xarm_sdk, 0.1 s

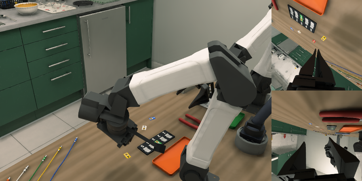R 264 -9 83, 45 76 -47, -89 36 -28, 75. L 288 312 83, 43 -46 -78, 10 88 -46, 6. Camera -110 805 630, 52 -69 -50, -80 -60 0
right.set_servo_cartesian([264.3, -9.4, 83.1, -149.5, 56.9, -85.9])
right.set_gripper_position(850)
left.set_servo_cartesian([288.3, 311.9, 83.2, -149.1, 25.2, -172.3])
left.set_gripper_position(63)

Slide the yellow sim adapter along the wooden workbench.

left.set_servo_cartesian([291.3, 309.7, 79.4, -154.3, 25.9, -180.3])
